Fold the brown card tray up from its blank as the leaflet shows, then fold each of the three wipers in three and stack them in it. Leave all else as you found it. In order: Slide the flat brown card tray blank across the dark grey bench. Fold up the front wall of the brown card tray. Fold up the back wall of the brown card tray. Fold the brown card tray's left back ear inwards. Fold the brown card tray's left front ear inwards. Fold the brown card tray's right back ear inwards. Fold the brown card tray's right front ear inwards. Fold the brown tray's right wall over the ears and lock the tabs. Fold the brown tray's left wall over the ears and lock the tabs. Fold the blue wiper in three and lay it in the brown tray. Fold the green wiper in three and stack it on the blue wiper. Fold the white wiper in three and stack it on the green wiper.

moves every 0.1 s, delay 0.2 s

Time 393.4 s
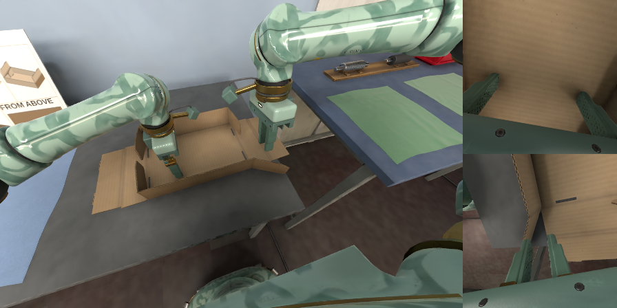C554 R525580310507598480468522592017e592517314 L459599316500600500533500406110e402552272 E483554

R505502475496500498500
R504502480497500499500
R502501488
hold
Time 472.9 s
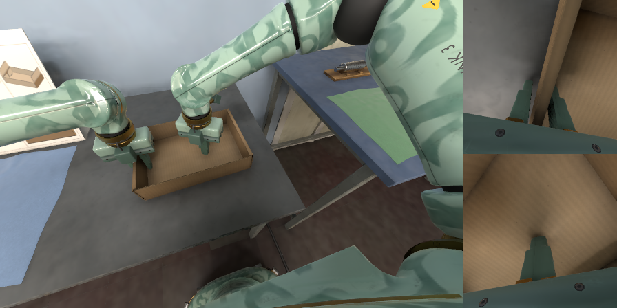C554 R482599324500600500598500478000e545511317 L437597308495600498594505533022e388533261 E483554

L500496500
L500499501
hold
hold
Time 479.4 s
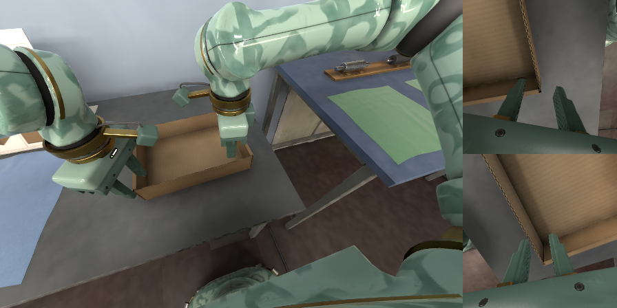C554 R502577308500600500480500598030e573517319 L451577284500600500486500401040e385537258 E483554

R508500494500483499500 L504499492500518500500e503508502
R507500494500482499503 L503500493500517500500
R507499493500482500500 L502500496500510500500
R508499493500483500503
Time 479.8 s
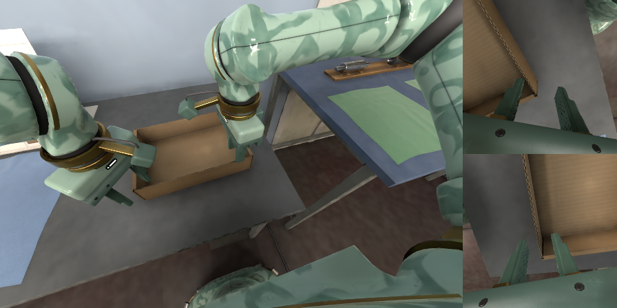C554 R505578306500600500454500589036e576519319 L453577281500600500459500409045e386540259 E483554

R508499493500482500500
R508500493500482500503 L500500499500500500500
R508500493500482500500
R508499494500482500503
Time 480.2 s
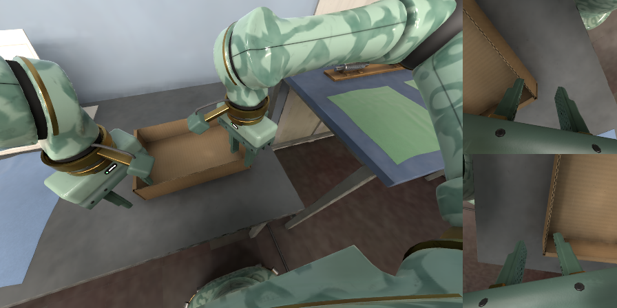C554 R509577303500600500431500573042e579522319 L453577281500600500454500411045e386540259 E483554

R508499493500483500500
R507500493500484500500
R505500496500490500500
hold
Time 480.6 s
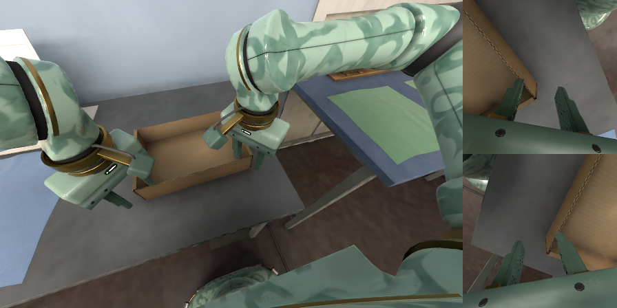C554 R512577300500600500414500551045e582524319 L453578281500600500454500411045e386541259 E483554

hold
hold
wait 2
L501498499
hold
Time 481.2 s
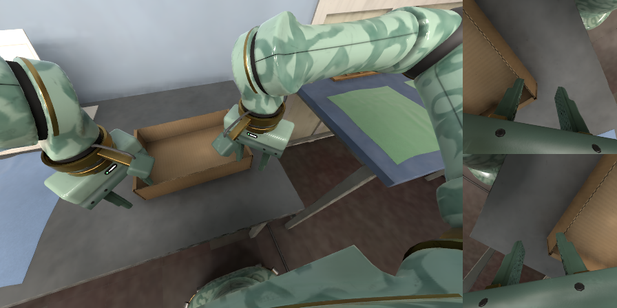C554 R513577299500600499411500547045e582524319 L453578281500600500454500411045e386541259 E483554

hold
L500500499
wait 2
B500504500
B499510500
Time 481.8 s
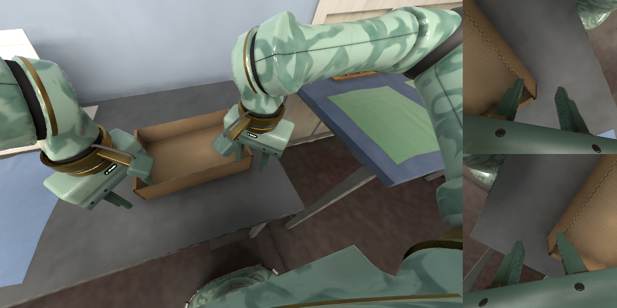C554 R513577299500600499412500547045e582524319 L453577281500600500454500411045e386540259 E483554

B498516500
B497523500
B497530500
B496535499
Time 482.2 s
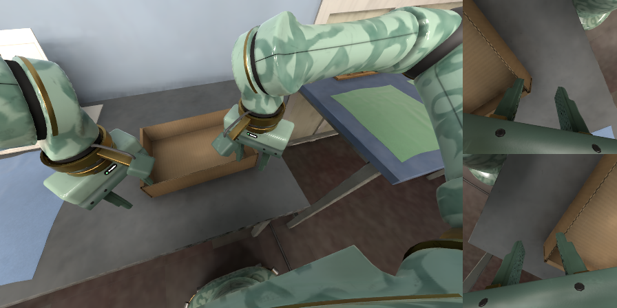C554 R513577299500600499412500547045e582524318 L453577281500600500454500411045e386540259 E483554

B495541499
R500499499 B495547500
B494551500
B494555500
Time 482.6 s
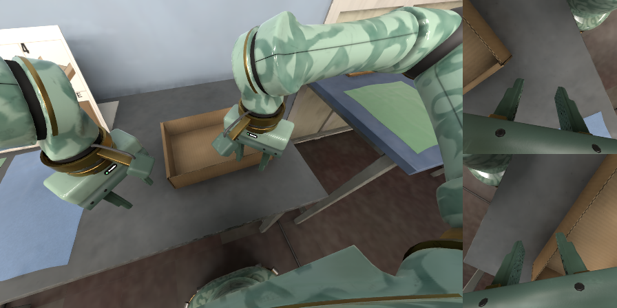C554 R513577299500600499412500547045e582524319 L453577281500600500454500411045e386540259 E483554

B494558499
B493561499
B493563500
B493563500
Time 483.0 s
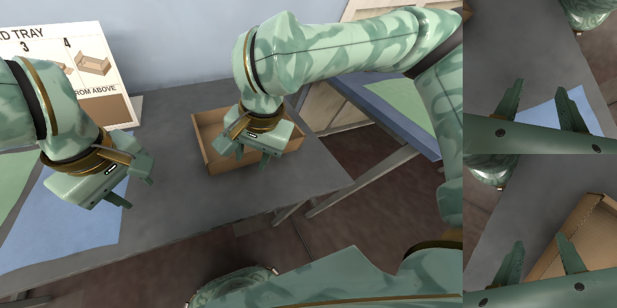C554 R513577299500600499412500547045e582524318 L453577281500600500454500411045e386540259 E483554

B492564499
B493564499
B493563500
B493559500
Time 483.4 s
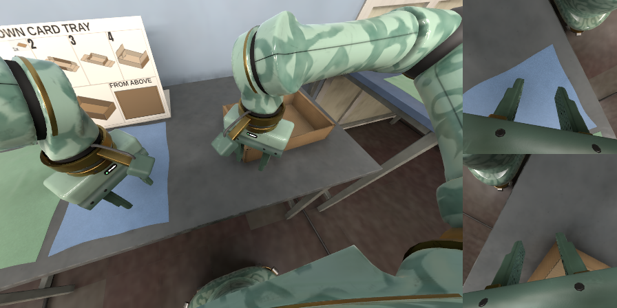C554 R513577299500600500412500547045e582524319 L453577281500600500454500411045e386540259 E483554

B493557499
L501499499 B494553500
B495550500
B495545500
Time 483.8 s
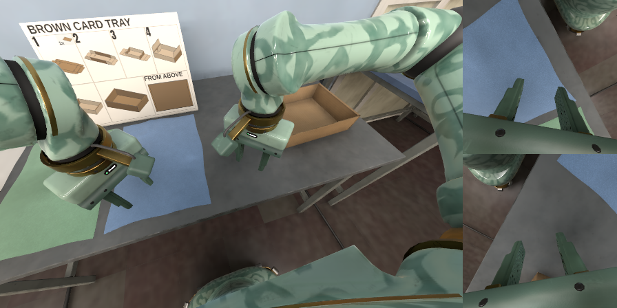C554 R513577299500600500412500547045e582524319 L453577281500600500454500411045e386540259 E483554

B495540499
B496534499
B497528500
B498522500
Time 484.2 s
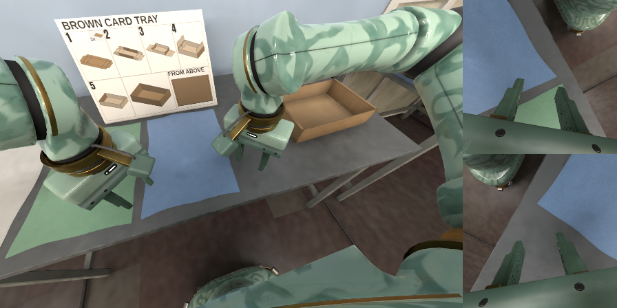C554 R513577300500600500412500547045e582524319 L453577281500600500454500411045e387540260 E483554

B498514500
B499507500
hold
hold
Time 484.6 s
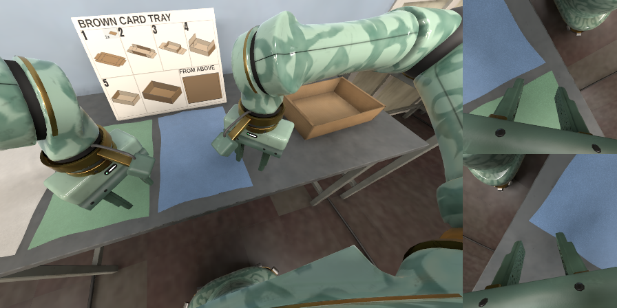C554 R513577300500600500412500547045e582524319 L453577281500600500454500411045e386540260 E483554

hold
hold
E508500
E529500
E554500
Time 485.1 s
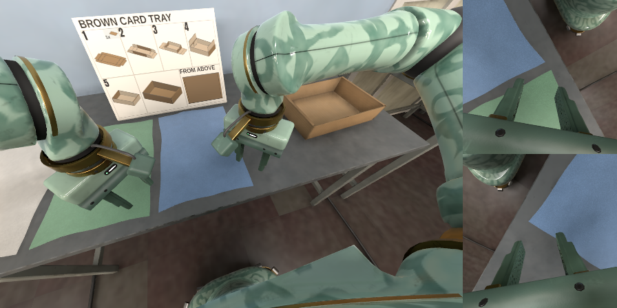C554 R513577299500600499412500547045e583524318 L454577281500600500453500412045e387540260 E483554

E566500
E556500
hold
hold
